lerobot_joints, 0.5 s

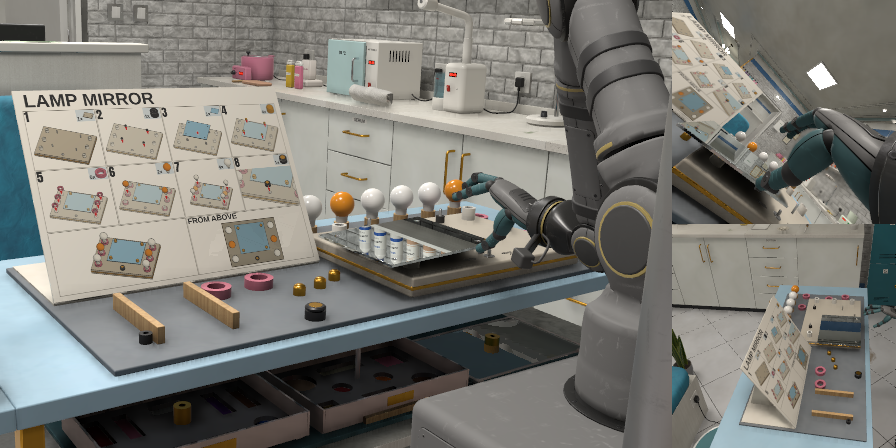R joints 7 31 -33 139 -34 -89 22, 470 -158 963, 81 0 -58, 58 0 81, 68, tips 13 -1 105, 20 80 107, 5 80 105. Torso joints 537. Base. Camera -365 647 1234, 80 -55 -24, -56 -83 4
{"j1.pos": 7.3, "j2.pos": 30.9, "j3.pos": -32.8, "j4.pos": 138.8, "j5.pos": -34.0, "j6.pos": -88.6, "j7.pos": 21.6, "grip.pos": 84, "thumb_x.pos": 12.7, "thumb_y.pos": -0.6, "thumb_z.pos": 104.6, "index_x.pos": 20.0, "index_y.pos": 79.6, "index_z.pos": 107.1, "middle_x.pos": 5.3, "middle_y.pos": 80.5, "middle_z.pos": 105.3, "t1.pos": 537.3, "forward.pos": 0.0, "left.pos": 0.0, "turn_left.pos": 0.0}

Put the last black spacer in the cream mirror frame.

{"j1.pos": -14.0, "j2.pos": 4.1, "j3.pos": -28.0, "j4.pos": 141.8, "j5.pos": -4.4, "j6.pos": -36.0, "j7.pos": 4.4, "grip.pos": 58, "thumb_x.pos": 12.7, "thumb_y.pos": 10.1, "thumb_z.pos": 104.6, "index_x.pos": 20.0, "index_y.pos": 75.1, "index_z.pos": 105.7, "middle_x.pos": 5.3, "middle_y.pos": 68.6, "middle_z.pos": 105.4, "t1.pos": 537.3, "forward.pos": 0.0, "left.pos": 0.1, "turn_left.pos": 0.0}
